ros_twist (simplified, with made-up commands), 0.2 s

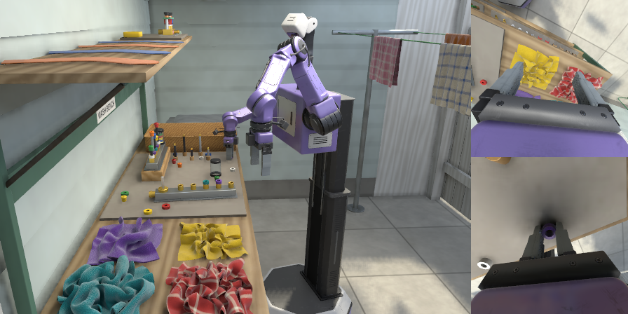R 273 -412 25, 0 0 -100, -51 -86 0, 26. L 405 426 291, 0 0 -100, 0 100 0, 94. Base. Camera 823 1552 749, -27 -90 -33, -96 28 0

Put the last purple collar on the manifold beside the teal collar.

right_twist: {linear: {x: 0.004, y: 0.003, z: 0.045}, angular: {x: 0.00, y: 0.00, z: 0.00}}
right_gripper: {position: 0.000}
left_twist: {linear: {x: 0.000, y: 0.000, z: 0.000}, angular: {x: 0.00, y: 0.00, z: 0.00}}
left_gripper: {position: 0.094}
cmd_vel: {linear: {x: 0.000, y: 0.000}, angular: {z: 0.00}}
